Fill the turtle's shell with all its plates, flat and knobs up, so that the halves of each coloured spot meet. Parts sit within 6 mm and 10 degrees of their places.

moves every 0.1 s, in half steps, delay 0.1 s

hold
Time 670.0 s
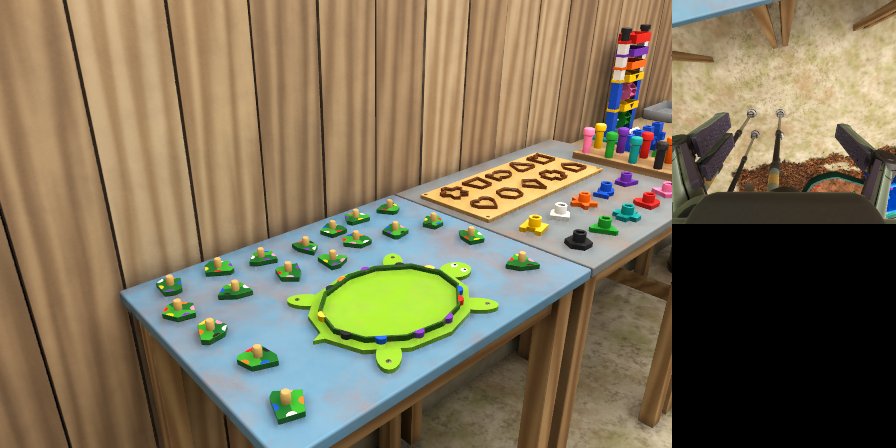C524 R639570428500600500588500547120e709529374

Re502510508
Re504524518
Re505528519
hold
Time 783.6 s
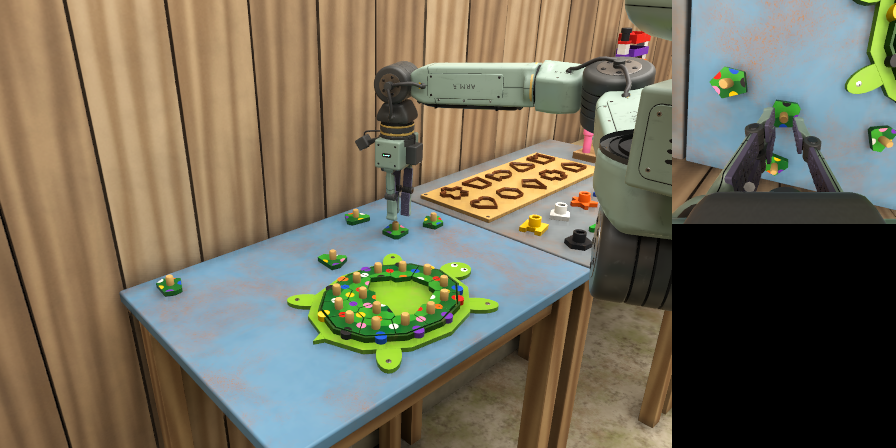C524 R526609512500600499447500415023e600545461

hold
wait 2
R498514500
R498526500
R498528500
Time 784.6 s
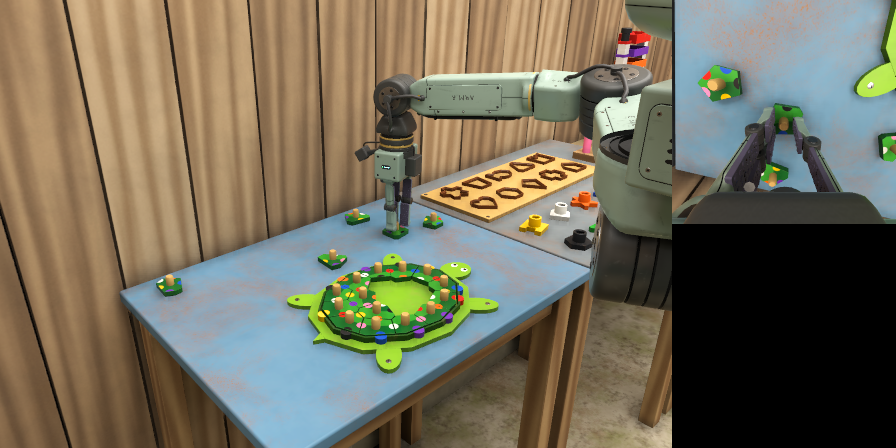C524 R526614512500600500448500415023e601547462

hold
R500500500500500500485
hold
hold
hold
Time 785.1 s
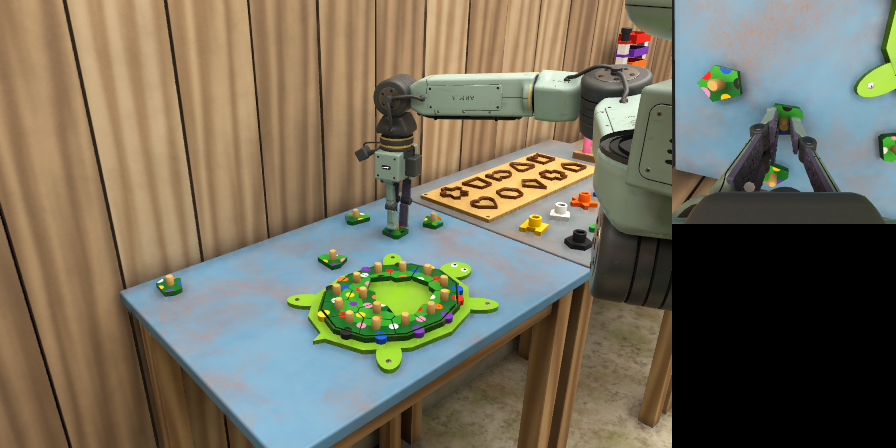C524 R526614512500600500448500415012e601547462

hold
hold
R500498500500500500496
R500486500500500500504
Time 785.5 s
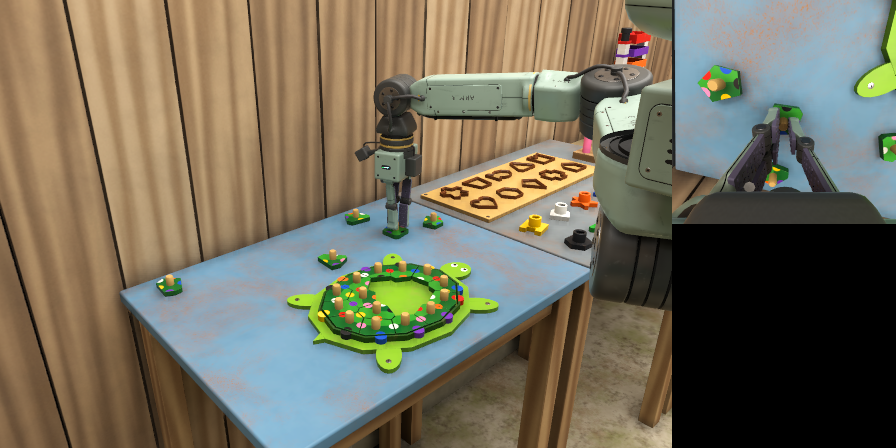C524 R526614512500600500448500415011e601547462

R500470498500498500500
R500454490500488500500
R497448478500474500500
R493456461500454500500
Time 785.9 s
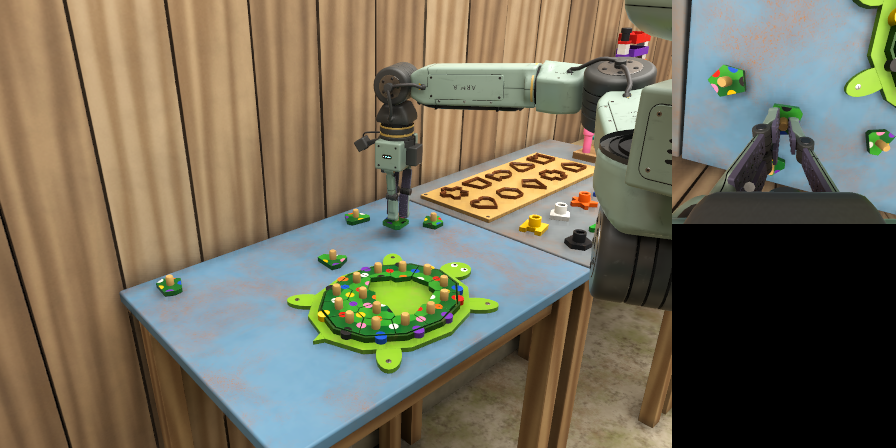C524 R526607511500600500453500412010e601545461

R489468445500436500500
R488482433500420500500
R486488423498408500500
R485492419498404499500
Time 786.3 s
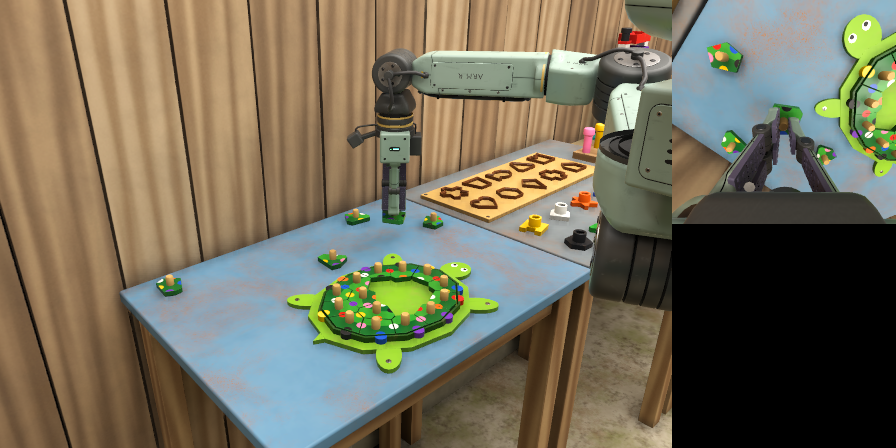C524 R523601499500600501499501400010e604541459

R487496419498402499500
R487498421500404500500
R485502419498402500500
R485502419498402500500
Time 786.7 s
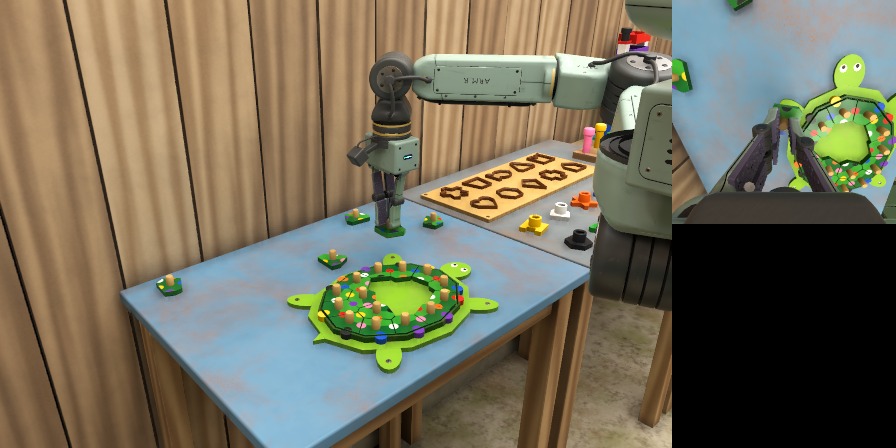C524 R520600482500600501564501423010e608543458

R485506421498404499500
R487508421500404500500
R486510423500406500500
R489510437500422500500
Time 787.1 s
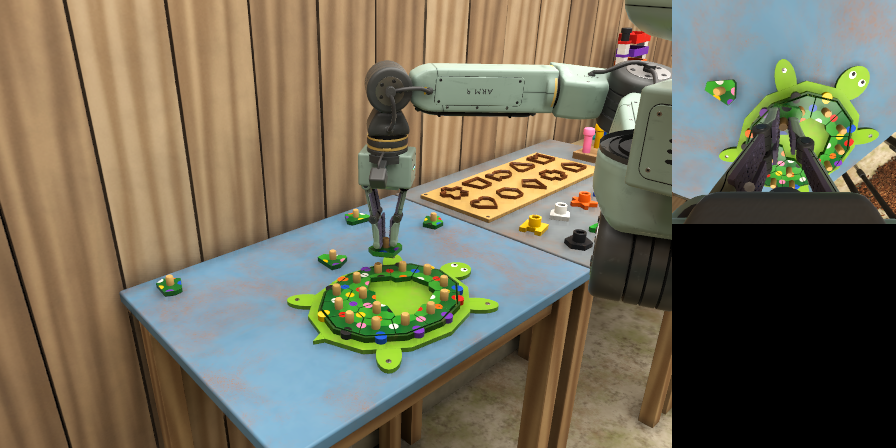C524 R517601465500600501598500482010e608546459

R490512449498438499500
R494518465498458499500
R497526478498476500500
R498528490500488500500
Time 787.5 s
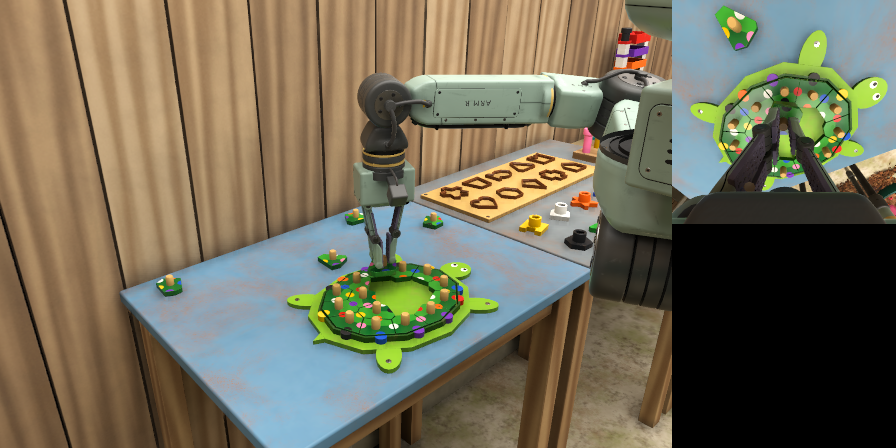C524 R516605456500600500598500521010e605549460

R500522498500496500500
hold
hold
hold
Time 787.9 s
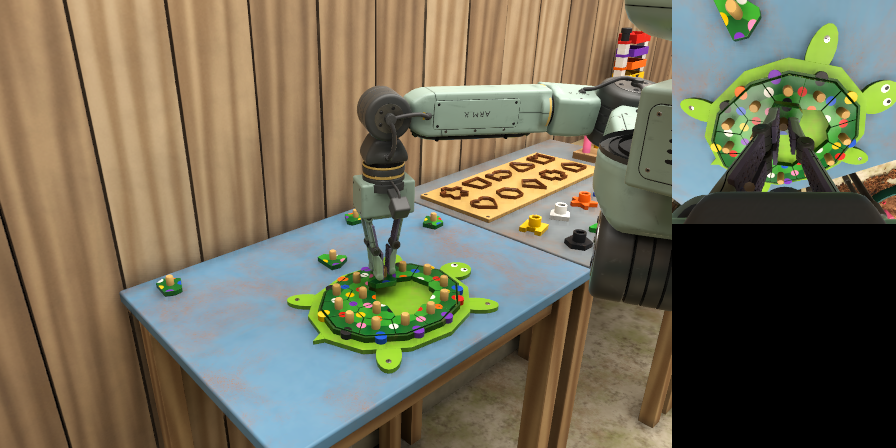C524 R515608455500600500597500525010e605552461

R500500500
hold
R500502500
R500504500500502500500
R500510500
R500514500
R500518500
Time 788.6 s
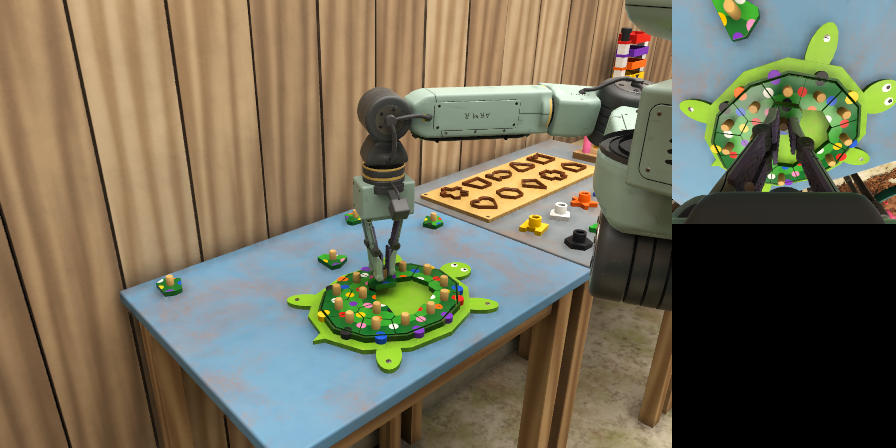C524 R515609455500600500597500524010e605552461

R500516500
R500510500
hold
hold
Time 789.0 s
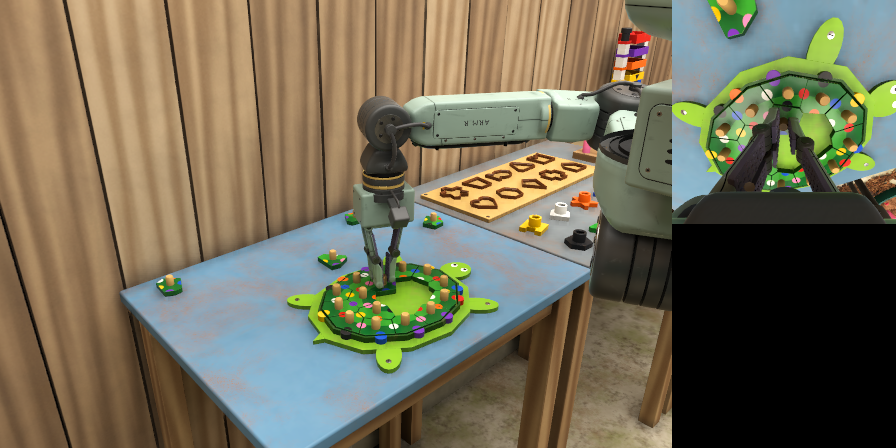C524 R515612455500600500597500524010e605553461

R500502500500500500512
hold
hold
hold
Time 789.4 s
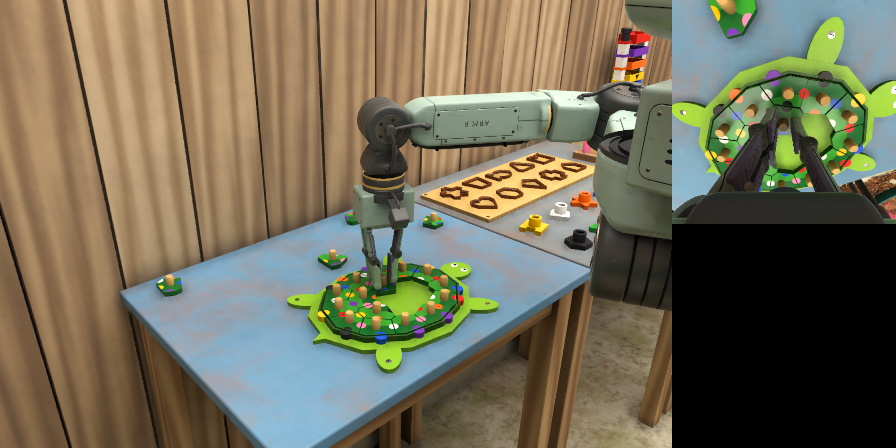C524 R515612455500600500597500524021e606554461

hold
hold
R500492500
R500476500
R500468508
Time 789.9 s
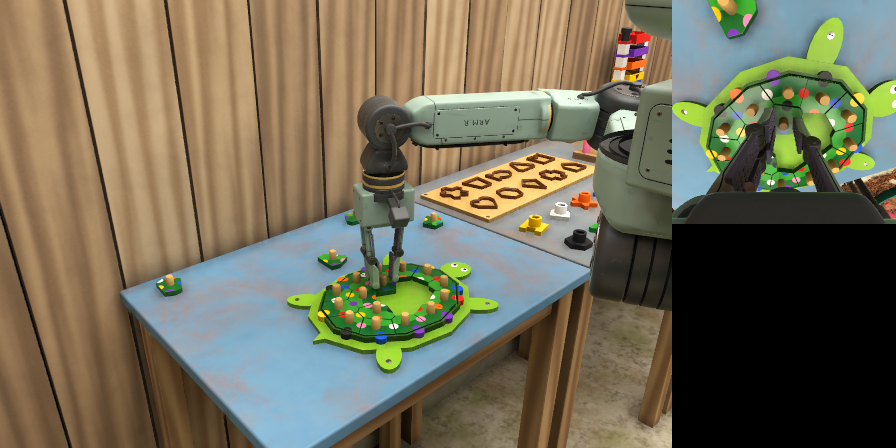C524 R515611455500600500597500524023e606553461

R497474523500502500500
R495484547
R491488572500502500500
R487492592500504500500
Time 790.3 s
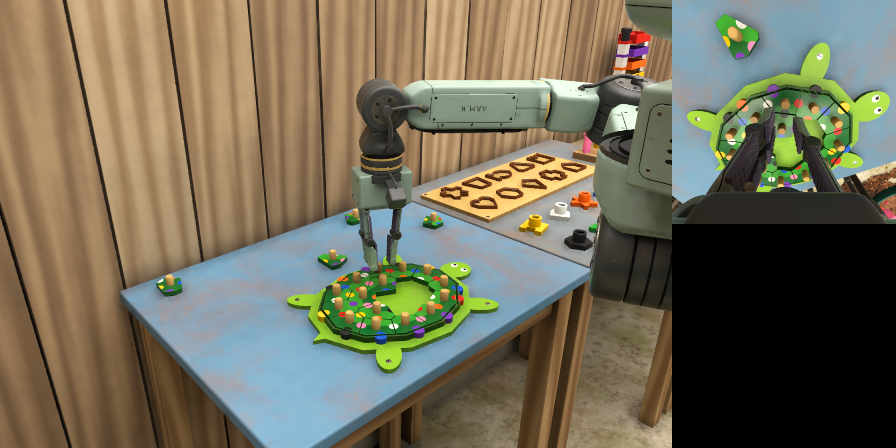C524 R515606462500600500597500523023e605551461

R485494609
R486494621502504500500
R484496623502504500500
R484500621502504501500
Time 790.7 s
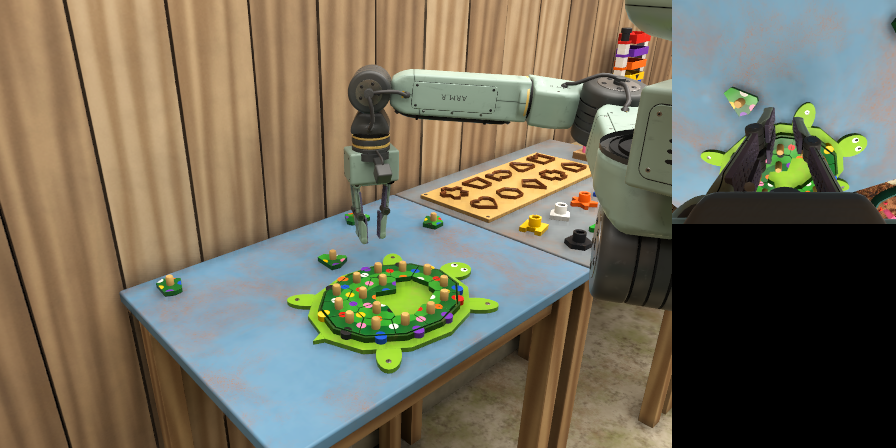C524 R512605485500600499598500520023e600551463

R484502621502504501500
R486504623502506500500
R484506623
R485510609502504500500
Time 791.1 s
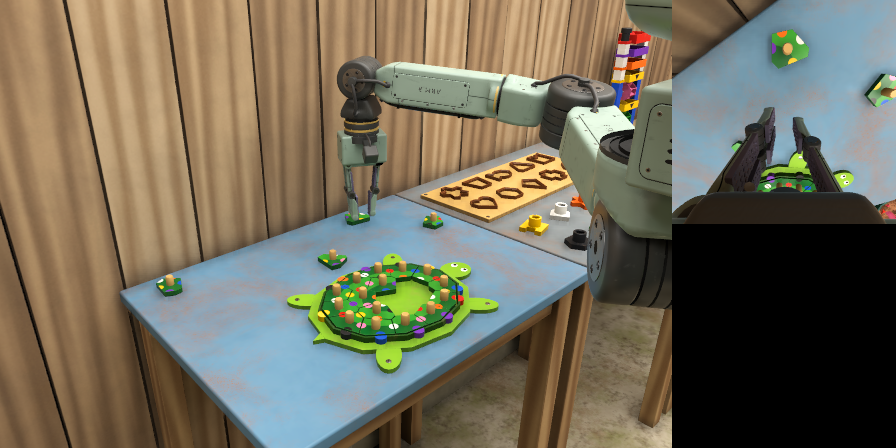C524 R509605510500600499599500517023e588552465

R488510589
R491510566504502501500
R494510545504502501500
R497510523
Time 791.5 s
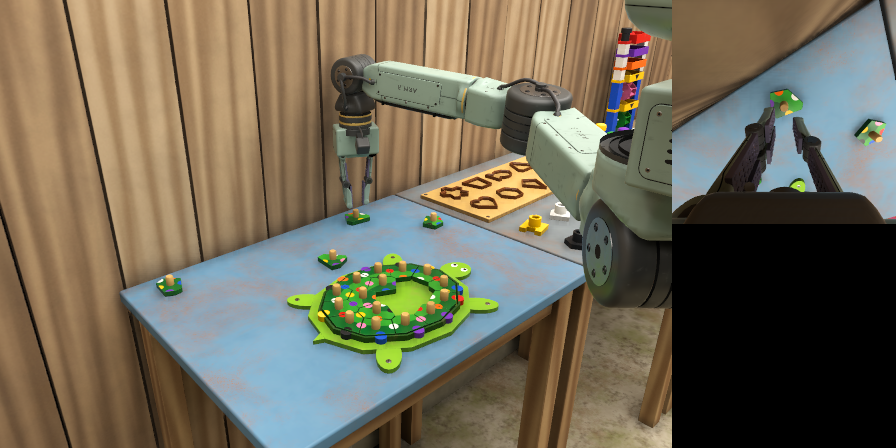C524 R507607527500600499599500515023e574554466

R498510511
R499510502
hold
hold
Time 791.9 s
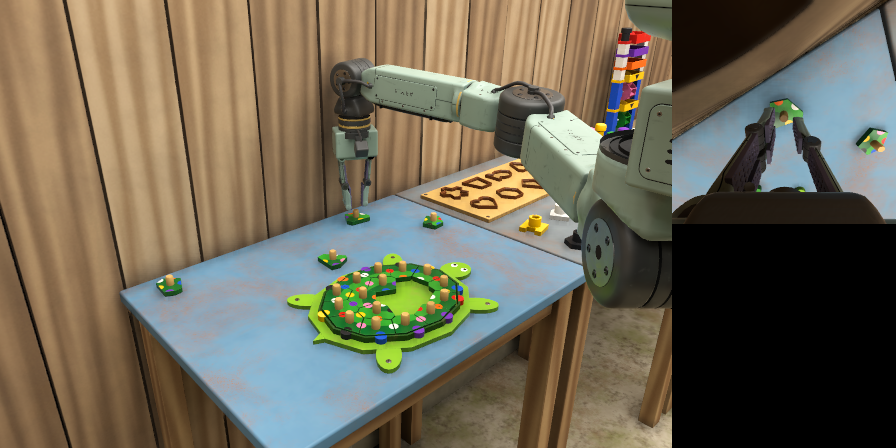C524 R506609529500600500599500515023e571555466

hold
R500512502
R500524502
R500528500
R500520500
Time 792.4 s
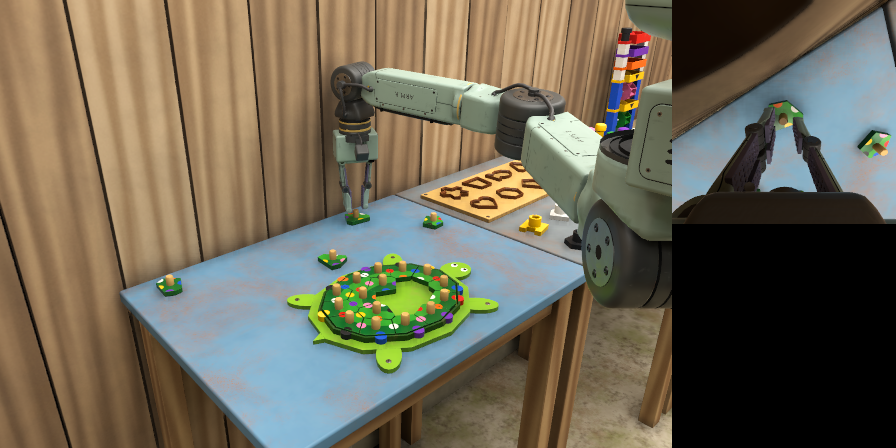C524 R507611529500600500599500514023e571556466

R500510500
hold
hold
hold
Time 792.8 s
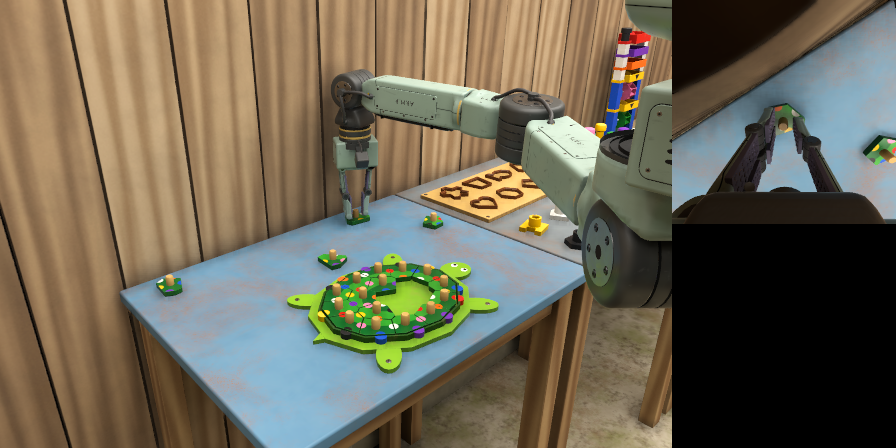C524 R507614529500600500599500514023e572557466

R500500500500500500485
hold
hold
hold
hold
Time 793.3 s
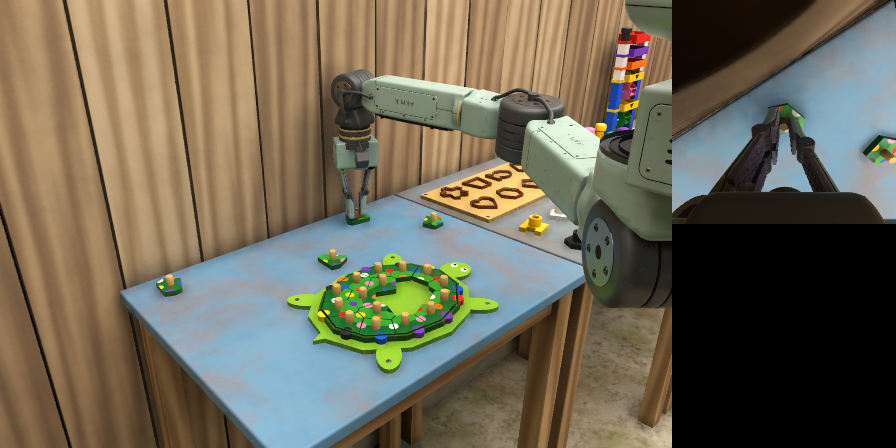C524 R507614529500600500599500514011e572557466

hold
R500500500500500500496
hold
R500492500
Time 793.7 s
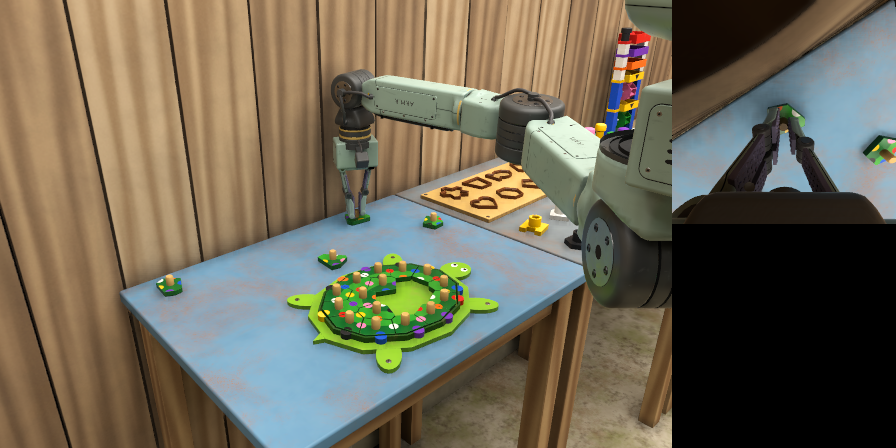C524 R507614529500600500599500514010e572557466

R500478500
R502462491
R507452476500502500500
R514454454500504500500
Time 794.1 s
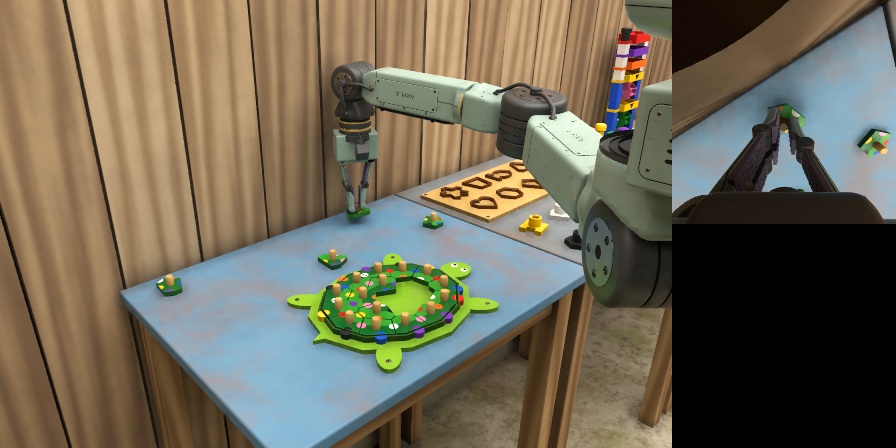C524 R507609528500600500599500515010e572555466

R520460429500504500500
R527476407498506500500e581492495
R531486390498508500500
R535494381496508499500
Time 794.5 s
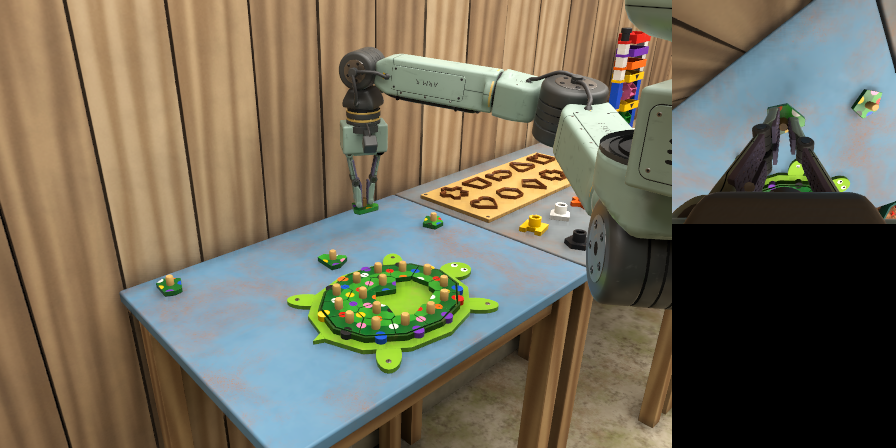C524 R511602512500600501599500511010e586551465

R534496375496508499500
R534498375496508499500
R534502377498508500500
R533506379498508500500
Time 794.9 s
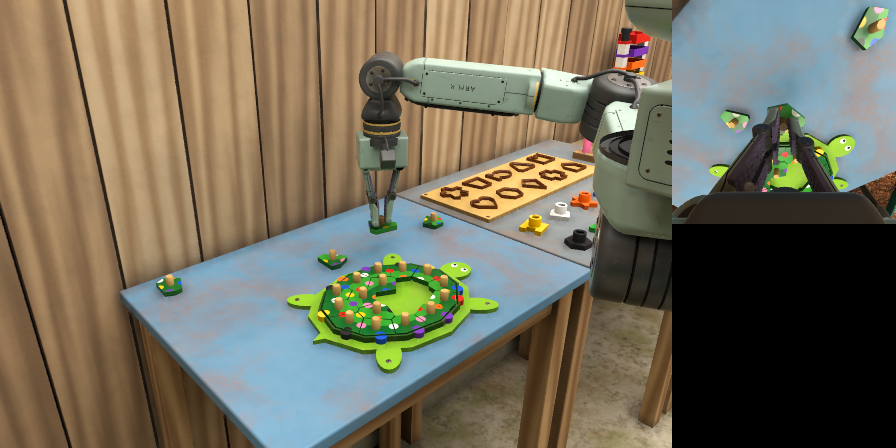C524 R518601487500600501600500505010e603550461

R534508377498510499500
R530508386496508499500
R525508406496506499500
R519514432498504500500
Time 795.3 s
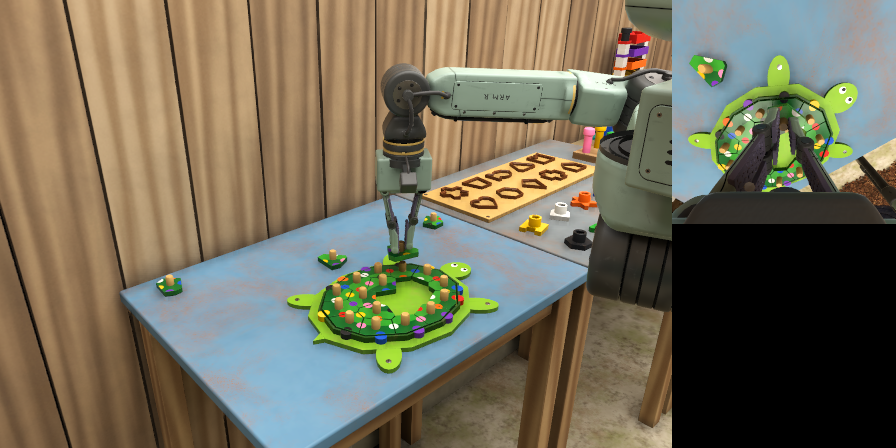C524 R524602463500600501600500500010e613549457

R513524458498504500500
R507528476
R500524492
R500516498
